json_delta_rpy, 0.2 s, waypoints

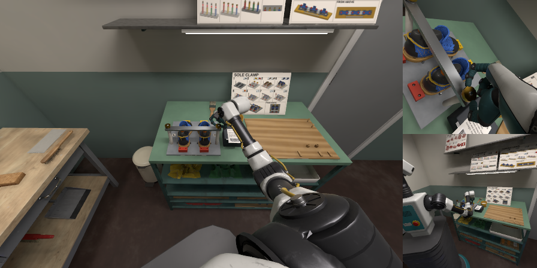R 545 -435 152, 0 1 -100, 100 -1 0, 9, tips 4 30 107, 30 63 108, 7 45 69, -10 41 62, -22 41 56. Base. Head -30 45. Camera 62 -46 710, 61 -35 -71, -50 -87 0

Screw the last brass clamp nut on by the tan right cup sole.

{"arm": {"position": {"x": -0.6, "y": -0.8, "z": 0.1}, "rotation": {"roll": -0.2, "pitch": -0.1, "yaw": -0.6}, "grip": 0.00, "thumb": {"thumb_x": 10.4, "thumb_y": 4.9, "thumb_z": -2.6}, "index": {"index_x": -7.9, "index_y": -4.9, "index_z": -3.4}, "middle": {"middle_x": 0.0, "middle_y": 0.0, "middle_z": -0.8}, "ring": {"ring_x": -0.1, "ring_y": 0.5, "ring_z": -0.3}, "little": {"little_x": 0.4, "little_y": 0.1, "little_z": -0.4}}, "base": {"forward": -0.2, "left": -0.3, "turn_left": 0.0}, "head": {"pan": 0.1, "tilt": 0.0}}
